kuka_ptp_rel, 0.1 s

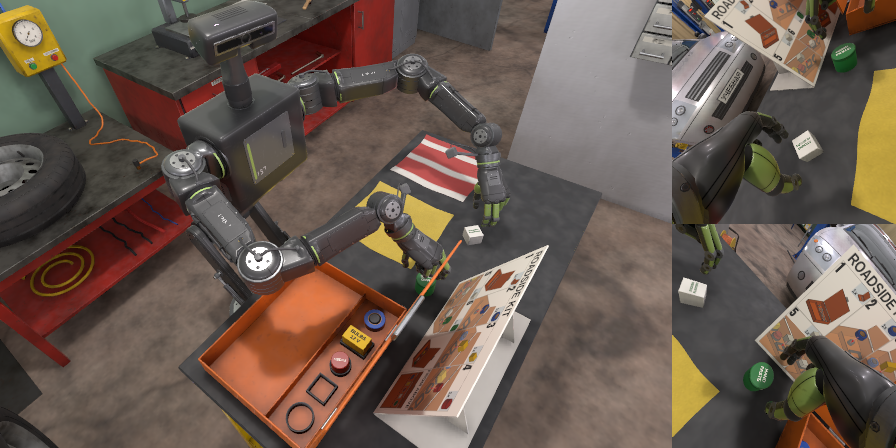R joints 79 16 -81 87 -131 75 -122, 565 19 104, -2 0 -100, 97 25 -2, 68, tips 15 5 124, 24 88 125, 6 88 125, -10 40 66, -21 39 60. L joints 97 50 -114 70 124 -43 -39, 603 301 82, 0 0 -100, -72 69 -1, 58, tips 15 -10 124, 23 -83 125, 7 -83 126, -10 -40 66, -22 -39 60. Torso joints 394. Base. Camera 795 -573 932, -44 52 -73, 80 60 -5

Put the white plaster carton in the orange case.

R: PTP_REL {A1 0.00, A2 -0.07, A3 -0.03, A4 -0.05, A5 -0.08, A6 -0.05, A7 -0.04}
R: GRIP(68.7)
L: PTP_REL {A1 -0.03, A2 0.00, A3 0.03, A4 -0.05, A5 0.03, A6 -0.02, A7 -0.05}
